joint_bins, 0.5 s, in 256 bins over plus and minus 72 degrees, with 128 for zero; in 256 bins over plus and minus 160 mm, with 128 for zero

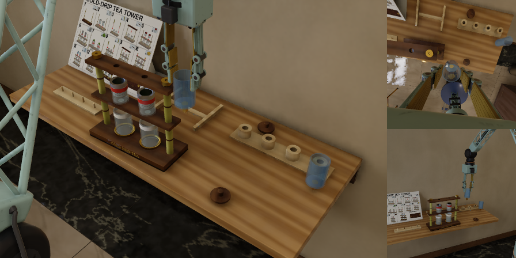R joints 0 27 113 0 40 12, 704 4 362, 0 0 -100, -21 -98 0, 57. Torso joints 162. Base. Camera -164 -387 957, 72 30 -63, 39 -92 0

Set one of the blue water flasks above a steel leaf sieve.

120 122 111 128 150 136 68 128 128 128 128
